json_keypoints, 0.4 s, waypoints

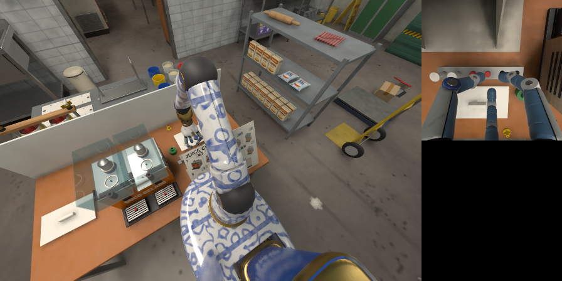R 448 -22 144, -24 0 -97, 48 87 -12, 29, tips 0 -23 147, 19 11 147, -20 11 147. Base. Camera 1 117 878, 47 -27 -84, -49 -87 0
{"arm": {"points": [477.1, -22.0, 260.6, 436.4, -43.4, 147.1, 459.8, -0.7, 141.2], "thumb": [0.0, -22.5, 146.7], "index": [19.3, 11.4, 146.9], "middle": [-19.5, 11.4, 146.6]}, "base": [0.0, 0.0, 0.000]}

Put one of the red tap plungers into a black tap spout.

{"arm": {"points": [479.9, -33.5, 220.5, 441.3, -55.1, 106.3, 464.8, -12.3, 100.8], "thumb": [0.0, -22.2, 147.2], "index": [19.5, 11.5, 147.0], "middle": [-19.7, 11.5, 146.7]}, "base": [-0.2, -0.2, 0.000]}
